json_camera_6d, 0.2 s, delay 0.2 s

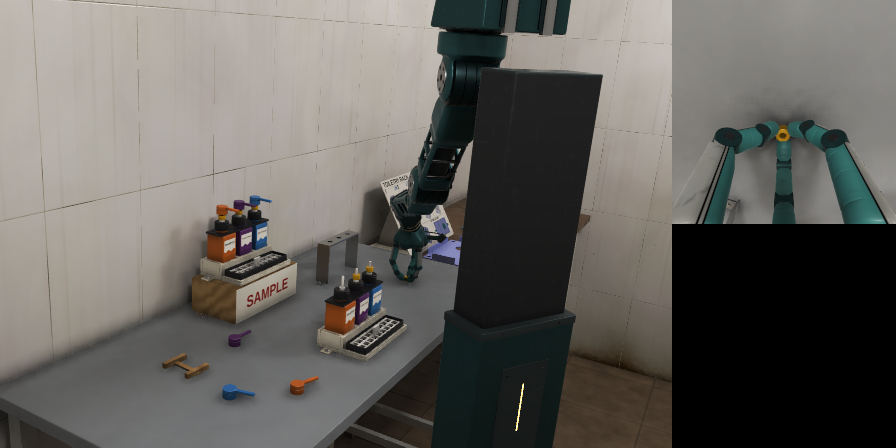R 210 151 2008, -6 96 28, -49 21 -85, 14, tips 0 -16 153, 12 7 153, -13 8 153. Base. Camera 702, 6 -96 -28
{"arm": {"position": [0.210, 0.151, 2.008], "rotation": [0.872, 0.183, -0.455, -0.487, 0.214, -0.847], "gripper": 0.014, "thumb": [0.000, -0.016, 0.153], "index": [0.012, 0.007, 0.153], "middle": [-0.013, 0.008, 0.153]}, "base": [0.000, 0.000, 0.000]}

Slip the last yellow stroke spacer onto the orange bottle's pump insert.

{"arm": {"position": [0.210, 0.141, 2.006], "rotation": [0.872, 0.183, -0.455, -0.487, 0.214, -0.847], "gripper": 0.000, "thumb": [0.000, -0.013, 0.151], "index": [0.007, 0.004, 0.151], "middle": [-0.009, 0.005, 0.150]}, "base": [0.000, 0.000, 0.000]}
